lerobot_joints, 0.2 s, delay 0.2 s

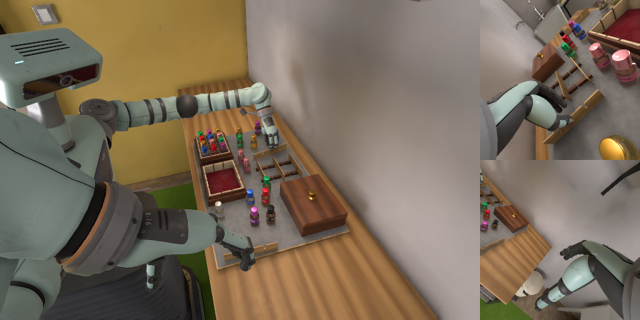R joints -36 101 101 109 150 -126 73, 336 -408 419, 0 0 -100, 100 0 0, 81, tips 13 -10 103, 18 89 104, 3 90 105. L joints 77 41 -40 43 127 -97 -41, 655 218 68, 0 0 -100, -16 99 0, 15, tips 12 -25 104, 18 -53 105, 4 -53 105. Torso joints 184. Base. Camera 361 -557 685, 16 75 -64, 96 -27 -7
{"right_j1.pos": -36.4, "right_j2.pos": 100.9, "right_j3.pos": 100.9, "right_j4.pos": 108.6, "right_j5.pos": 150.4, "right_j6.pos": -126.4, "right_j7.pos": 73.1, "right_grip.pos": 100, "right_thumb_x.pos": 12.6, "right_thumb_y.pos": -10.3, "right_thumb_z.pos": 103.3, "right_index_x.pos": 17.8, "right_index_y.pos": 89.0, "right_index_z.pos": 104.3, "right_middle_x.pos": 3.4, "right_middle_y.pos": 89.6, "right_middle_z.pos": 105.3, "left_j1.pos": 76.6, "left_j2.pos": 40.6, "left_j3.pos": -39.8, "left_j4.pos": 42.8, "left_j5.pos": 126.6, "left_j6.pos": -97.3, "left_j7.pos": -41.2, "left_grip.pos": 19, "left_thumb_x.pos": 12.5, "left_thumb_y.pos": -25.3, "left_thumb_z.pos": 104.4, "left_index_x.pos": 17.7, "left_index_y.pos": -53.2, "left_index_z.pos": 105.4, "left_middle_x.pos": 3.6, "left_middle_y.pos": -53.3, "left_middle_z.pos": 105.4, "t1.pos": 184.2, "forward.pos": 0.0, "left.pos": 0.0, "turn_left.pos": 0.0}

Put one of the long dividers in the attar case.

{"right_j1.pos": -36.4, "right_j2.pos": 100.9, "right_j3.pos": 101.0, "right_j4.pos": 108.6, "right_j5.pos": 150.4, "right_j6.pos": -126.4, "right_j7.pos": 73.1, "right_grip.pos": 100, "right_thumb_x.pos": 12.6, "right_thumb_y.pos": -10.3, "right_thumb_z.pos": 103.3, "right_index_x.pos": 17.8, "right_index_y.pos": 89.0, "right_index_z.pos": 104.3, "right_middle_x.pos": 3.4, "right_middle_y.pos": 89.6, "right_middle_z.pos": 105.3, "left_j1.pos": 76.3, "left_j2.pos": 39.4, "left_j3.pos": -39.5, "left_j4.pos": 39.8, "left_j5.pos": 125.8, "left_j6.pos": -96.7, "left_j7.pos": -44.1, "left_grip.pos": 19, "left_thumb_x.pos": 12.0, "left_thumb_y.pos": -25.9, "left_thumb_z.pos": 104.2, "left_index_x.pos": 17.7, "left_index_y.pos": -52.8, "left_index_z.pos": 105.7, "left_middle_x.pos": 3.6, "left_middle_y.pos": -53.5, "left_middle_z.pos": 105.5, "t1.pos": 184.2, "forward.pos": 0.0, "left.pos": -0.2, "turn_left.pos": 0.0}
